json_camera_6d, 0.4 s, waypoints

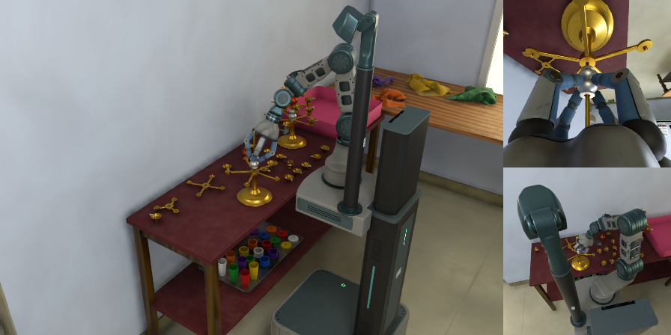R 15 -47 2181, -41 89 21, -12 17 -98, 27, tips 0 -22 157, 23 0 157, 0 24 158, -24 0 157. Base. Camera 1273, 0 -86 -51
{"arm": {"position": [0.015, -0.047, 2.181], "rotation": [0.903, 0.429, -0.039, -0.124, 0.173, -0.977], "gripper": 0.027, "thumb": [0.000, -0.022, 0.157], "index": [0.023, 0.000, 0.157], "middle": [0.000, 0.024, 0.158], "ring": [-0.024, 0.000, 0.157]}, "base": [0.000, 0.000, 0.000]}

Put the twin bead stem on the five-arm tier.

{"arm": {"position": [0.015, -0.030, 2.189], "rotation": [0.901, 0.432, -0.038, -0.123, 0.170, -0.978], "gripper": 0.013, "thumb": [0.000, -0.021, 0.156], "index": [0.022, 0.000, 0.157], "middle": [-0.001, 0.022, 0.157], "ring": [-0.022, 0.000, 0.156]}, "base": [0.000, 0.000, 0.000]}
